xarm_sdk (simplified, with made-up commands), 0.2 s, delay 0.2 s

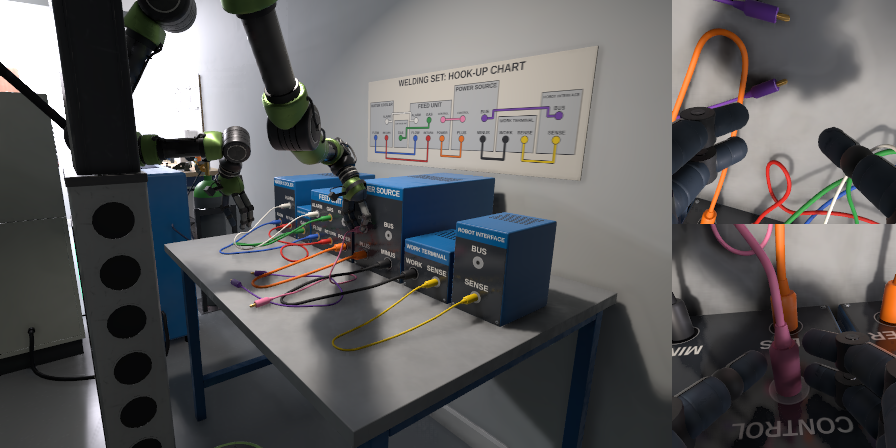R 552 80 946, 16 1 -99, -2 100 0, 21, tips 0 -19 145, 12 20 146, -12 19 146. L 227 230 973, 16 -2 -99, -27 96 -6, 43, tips 0 30 146, 12 -30 147, -12 -30 147. Base. Camera -178 -875 1230, 55 81 -22, 83 -56 0
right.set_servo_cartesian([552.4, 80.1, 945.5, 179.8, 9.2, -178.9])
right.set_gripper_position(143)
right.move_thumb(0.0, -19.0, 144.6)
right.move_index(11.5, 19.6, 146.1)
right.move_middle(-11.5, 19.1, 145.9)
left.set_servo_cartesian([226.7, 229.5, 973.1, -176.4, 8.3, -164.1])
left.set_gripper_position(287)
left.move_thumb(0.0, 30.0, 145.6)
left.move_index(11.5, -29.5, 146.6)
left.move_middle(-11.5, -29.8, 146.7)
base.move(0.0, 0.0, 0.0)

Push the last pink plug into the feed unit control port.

right.set_servo_cartesian([490.3, 46.9, 986.5, 176.8, 13.5, -173.8])
right.set_gripper_position(564)
right.move_thumb(0.0, -50.5, 145.0)
right.move_index(11.5, 50.3, 146.4)
right.move_middle(-11.5, 49.9, 146.3)
left.set_servo_cartesian([220.0, 185.1, 953.3, -162.3, 8.1, -128.9])
left.set_gripper_position(136)
left.move_thumb(0.0, 14.2, 141.6)
left.move_index(11.5, -17.8, 143.8)
left.move_middle(-11.5, -18.1, 143.8)
